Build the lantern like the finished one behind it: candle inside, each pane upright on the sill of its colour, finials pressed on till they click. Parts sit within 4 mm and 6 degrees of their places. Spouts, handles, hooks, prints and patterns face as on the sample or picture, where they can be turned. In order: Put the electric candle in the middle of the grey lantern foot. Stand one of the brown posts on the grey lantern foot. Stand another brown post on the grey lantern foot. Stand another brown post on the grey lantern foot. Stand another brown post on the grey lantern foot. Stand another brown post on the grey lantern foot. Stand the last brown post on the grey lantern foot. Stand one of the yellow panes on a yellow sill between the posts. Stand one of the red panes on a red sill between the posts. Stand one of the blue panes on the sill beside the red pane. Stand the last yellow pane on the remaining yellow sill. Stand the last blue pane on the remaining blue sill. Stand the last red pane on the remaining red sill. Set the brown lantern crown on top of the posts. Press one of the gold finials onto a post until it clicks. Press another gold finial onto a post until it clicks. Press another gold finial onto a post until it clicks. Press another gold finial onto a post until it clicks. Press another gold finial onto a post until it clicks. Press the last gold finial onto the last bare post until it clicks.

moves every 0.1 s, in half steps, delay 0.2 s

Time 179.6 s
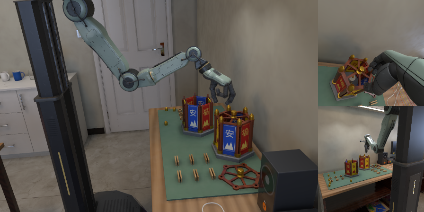C522 R570618542503600498590496456040t519527649i531586650m508586650r486548579e459590565

R508504462500488500500
R503502478500494500500
R501502490
hold
hold
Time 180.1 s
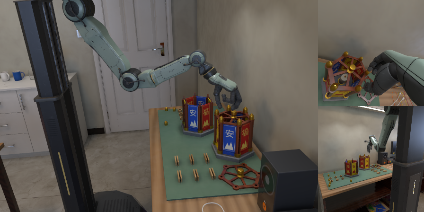C522 R572619532503600499593497464040t519527649i531586650m508586650r486548579e461588560

hold
R500500500500498500500
hold
R500498500e502508500
Re504512500
R502498502e504516500
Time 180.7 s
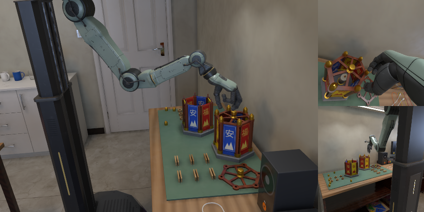C522 R572619532503600499594497465040t519527649i531586650m508586650r486548579e461589560

R502498502e506516500
Re506520498
Re508522498
Re510526499
Re510526497
